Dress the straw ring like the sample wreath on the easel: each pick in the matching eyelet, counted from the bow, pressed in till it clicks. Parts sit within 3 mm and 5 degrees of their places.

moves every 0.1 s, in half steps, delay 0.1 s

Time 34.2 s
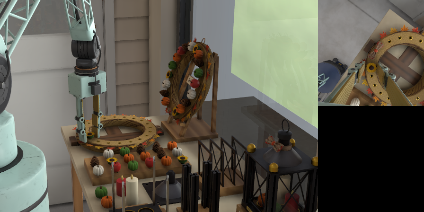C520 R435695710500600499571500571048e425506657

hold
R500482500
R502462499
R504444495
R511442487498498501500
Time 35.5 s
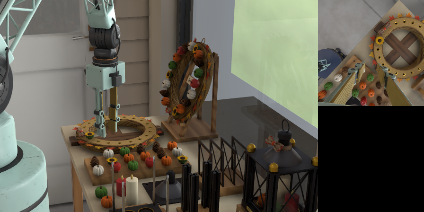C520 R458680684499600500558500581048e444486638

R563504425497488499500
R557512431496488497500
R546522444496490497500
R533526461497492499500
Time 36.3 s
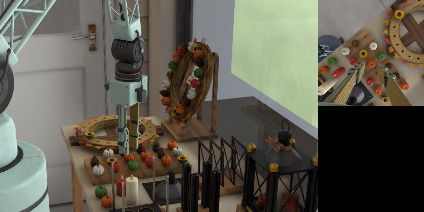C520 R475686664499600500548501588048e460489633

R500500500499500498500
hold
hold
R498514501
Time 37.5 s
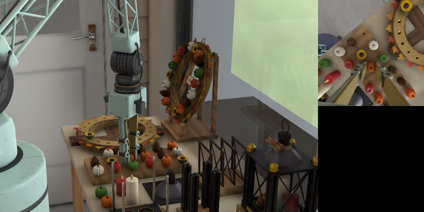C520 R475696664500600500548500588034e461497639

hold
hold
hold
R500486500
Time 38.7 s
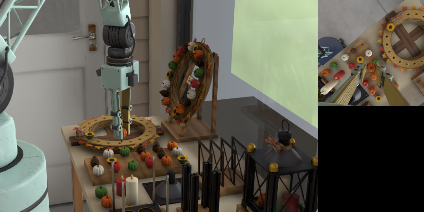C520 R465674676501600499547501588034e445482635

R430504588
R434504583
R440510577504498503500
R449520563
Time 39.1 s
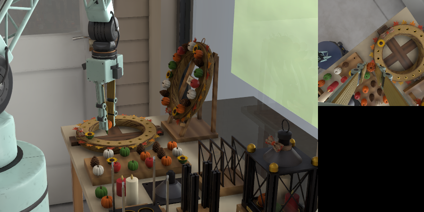C520 R451675695501600498547502588034e433488643

R462524547
R479526528
R491522512
R497512504
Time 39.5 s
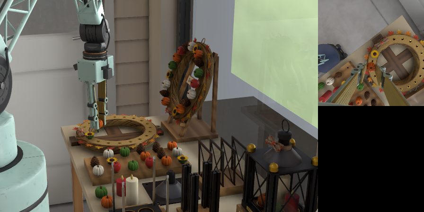C520 R444680704500600498546502589034e430494648

hold
hold
hold
R500516500
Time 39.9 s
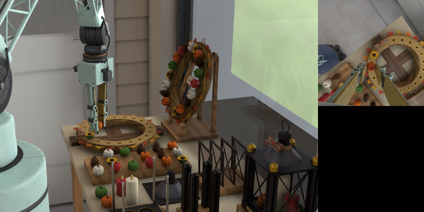C520 R444681704500600499546501589034e430494648

R498530501
R499538503
R500534500
R500530500
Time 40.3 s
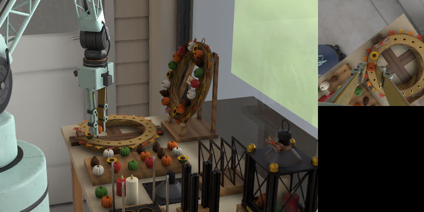C520 R444688704500600499546501589034e431499651

R500530500
R499524498
R499524498
R500522500
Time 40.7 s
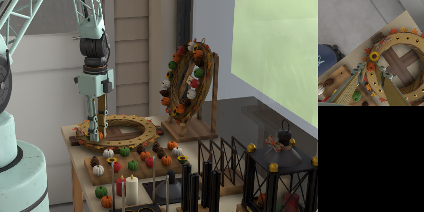C520 R444693704500600499546501589034e432503654

R499518498
R499518498
hold
hold
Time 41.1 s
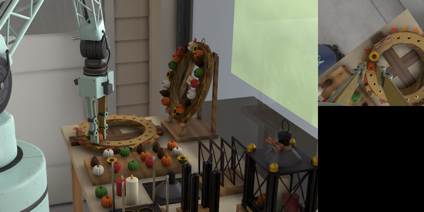C520 R444693704500600499546501589034e432503654

R499512498
R499506498500500500515
hold
hold
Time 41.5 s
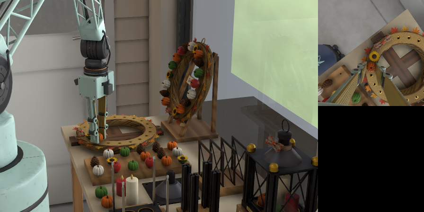C520 R444694704500600500546500589038e432503654

hold
hold
hold
hold
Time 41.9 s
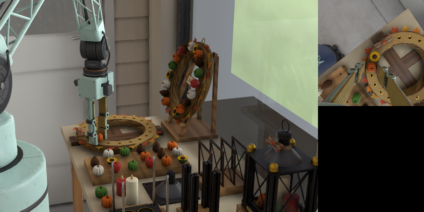C520 R444694704500600499546500589049e432504654

R500482500
R500464500
R505448497
R514444492
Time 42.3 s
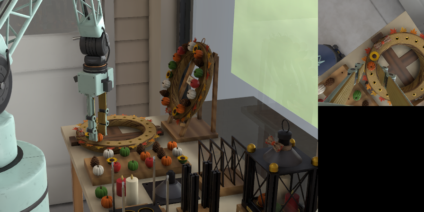C520 R444688704500600500546500589049e431498651

R541452479
R566466467
R582484458
R586494454498502501500
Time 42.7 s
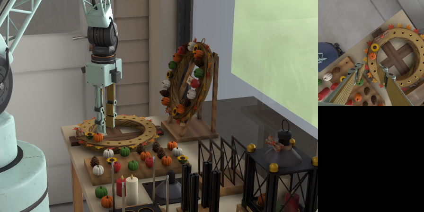C520 R456680697500600500546500589049e439491644

R588500453
R589502454
R583506456499502498500
R573512459
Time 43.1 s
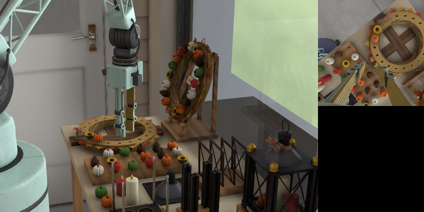C520 R475680687499600500547500588049e454491638

R557522468
R541526479
R524524489
R510518494
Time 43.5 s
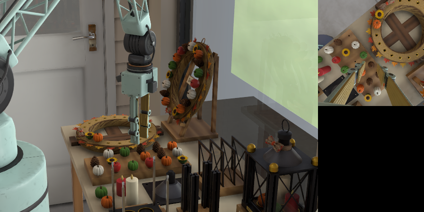C520 R485685682499600500547501588049e462494637

R501510497
hold
R500500500499500498500
hold
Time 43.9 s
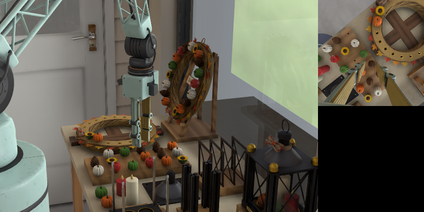C520 R485686682500600499547501588049e462495637

hold
R499516503
R499530503
R499542503
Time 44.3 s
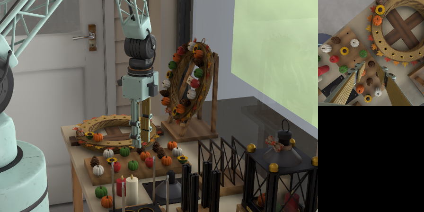C520 R485690682500600499548501588049e462498639

R500540500500500500460
R500532500500500500460
R500520500502500499460
R500508500502500499460
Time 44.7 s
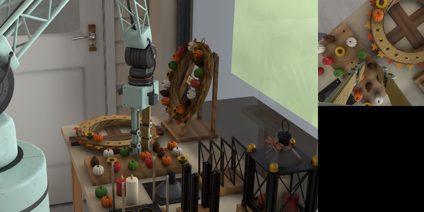C520 R485696682500600499548501588035e464503642

R500502500502500499465
R500502500500500500500
hold
hold
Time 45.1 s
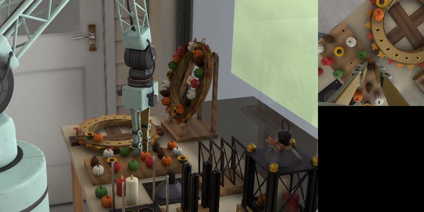C520 R485696682500600499548501588029e464503642

hold
R500484500
R500462500
R497432502500496500500
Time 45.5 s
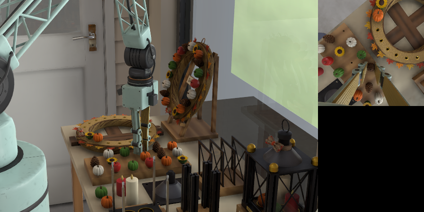C520 R485693682500600499548500588029e463500640

R489416509500492500500
R467418519498486501500
R446434530497482502500
R426464544497478502500
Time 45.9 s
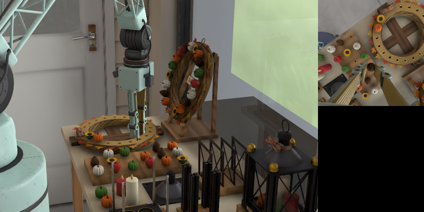C520 R478676686500600500539500592029e454488635

R414488551498476501500
R414506551500476500500
R421514547501478502500
R436520536502482503500
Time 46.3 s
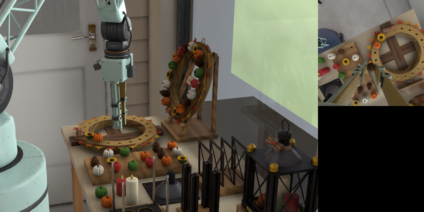C520 R461676696501600498523502597029e441489642

R453528527502486503500
R474528515
R488522507
hold
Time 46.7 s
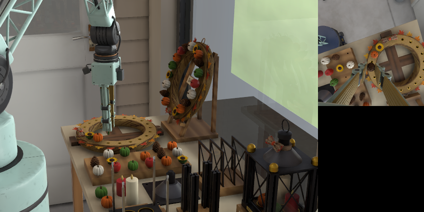C520 R454681700500600498516501599029e437494646

hold
R500500500
R500502500500498500500
hold
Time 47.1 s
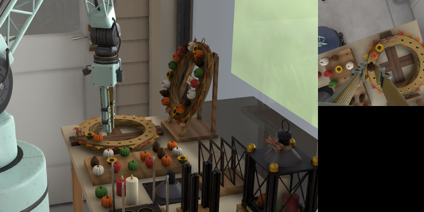C520 R454681700500600499516501599029e438494646

R500500500
R500502500
R501518502
R499536503
R499544503
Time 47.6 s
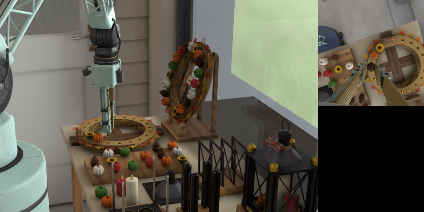C520 R454684700500600499516501599029e438497648

R500538500
R501532497
R500530500
R500526500
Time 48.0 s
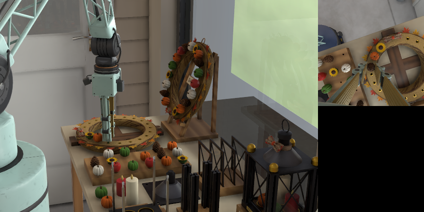C520 R454692700500600499516501599029e439503651

R500522500
R499514498
hold
hold
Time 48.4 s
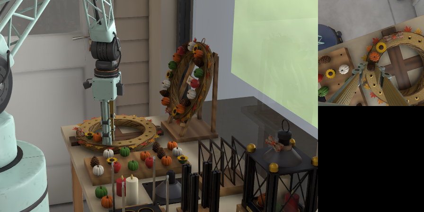C520 R454694701500600499516501599029e439504652

R501510497
R501506497500500500520
hold
hold
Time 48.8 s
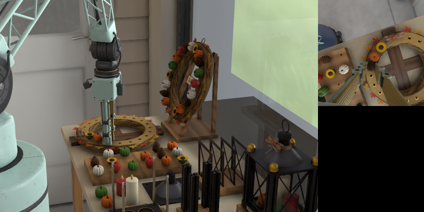C520 R454694701500600499516501599029e439503652

hold
hold
hold
hold
R500502500
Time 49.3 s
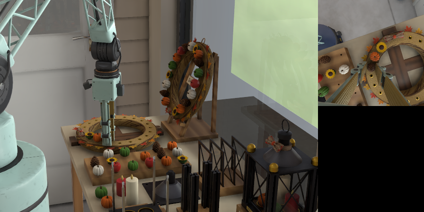C520 R454695700500600499516501599048e439504652

hold
hold
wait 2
R500482500
R499462498
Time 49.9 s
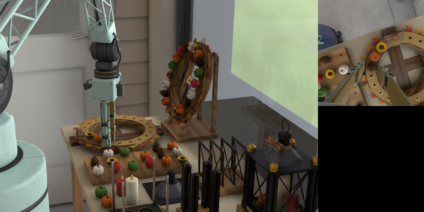C520 R454695700500600499516501599049e439503651

R501442493500502500500
R501440481500508500500
R505450451500518500500
R507468423498528501500
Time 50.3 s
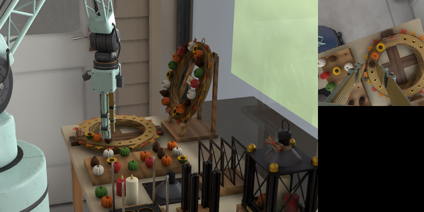C520 R454683698500600500520500598049e438492645

R511490409498532501500
R511506409498530501500
R506518425497526499500
R504526445496520500500
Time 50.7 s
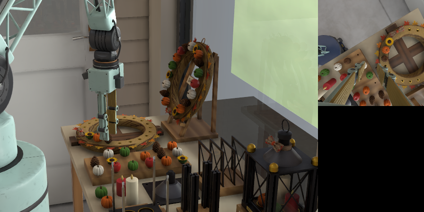C520 R456681679500600501541499591049e442486639

R503526469496512500500
R503522485
hold
R500504500
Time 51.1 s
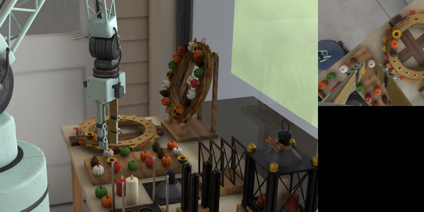C520 R456686673500600500548500588049e444489640

hold
hold
R498516501
R497530502
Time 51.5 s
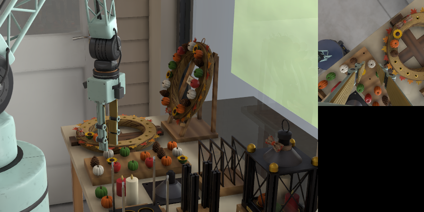C520 R456686673500600499548500588049e444490641

R499542503
R501540502500500500460
R500530500500502500460
R500520500500502500460
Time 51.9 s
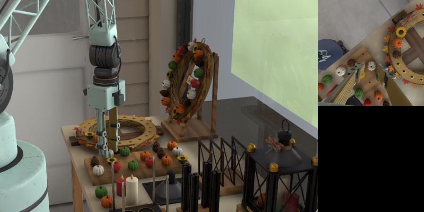C520 R456695673500600499548501588049e446497645

R500508500502500499500
R500504500503498501461
hold
R500502500500500500500
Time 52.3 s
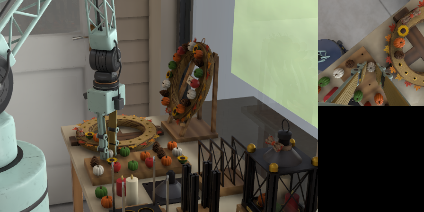C520 R456696673500600500548500588034e446497646

hold
hold
R500484500
R500464500
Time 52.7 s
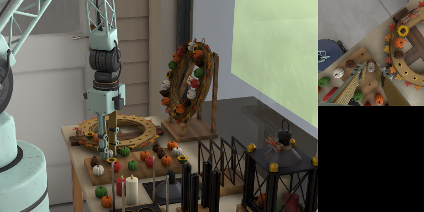C520 R456696673500600499548501588034e446497645

R499438503500494500500
R502424508498488501500
R506428519498478501500
R510442531498468501500
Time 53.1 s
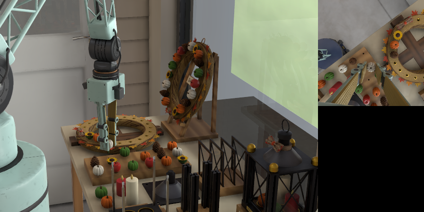C520 R456682674500600500542500591034e443485638

R514462545498464501500
R516476557498464501500
R519490563500464500500
R519502563502464499500
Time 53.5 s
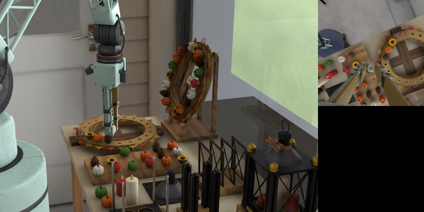C520 R459675684499600498517502599034e443485638

R518510556503466498500
R515516551503470498500
R513520543503474501500
R510522531503480501500
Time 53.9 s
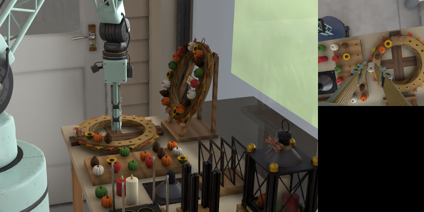C520 R463677696500600498492502600034e444491643

R508522518504488500500
R503518510503494498500
hold
hold
